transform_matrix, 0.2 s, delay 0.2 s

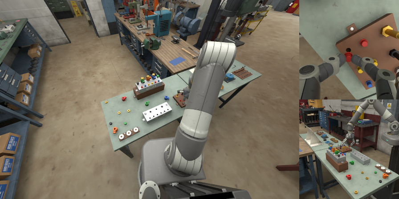R 539 -238 86, 5 -1 -100, 98 -18 5, 9, tips 0 -19 175, 30 113 166, 0 14 178, -30 114 166. Base. Camera 14 149 867, 59 -6 -81, -9 -100 0
matrix: 0.182 0.982 0.046 0.539 0.983 -0.181 -0.009 -0.238 -0.001 0.047 -0.999 0.086; gripper: 0.009; thumb: 0.000 -0.019 0.175; index: 0.030 0.113 0.166; middle: 0.000 0.014 0.178; ring: -0.030 0.114 0.166
base: 0.000 0.000 0.000

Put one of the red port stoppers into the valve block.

matrix: 0.182 0.982 0.043 0.511 0.983 -0.182 -0.007 -0.166 0.001 0.043 -0.999 0.144; gripper: 0.000; thumb: 0.000 -0.009 0.171; index: 0.030 0.105 0.172; middle: 0.000 0.000 0.172; ring: -0.030 0.101 0.174
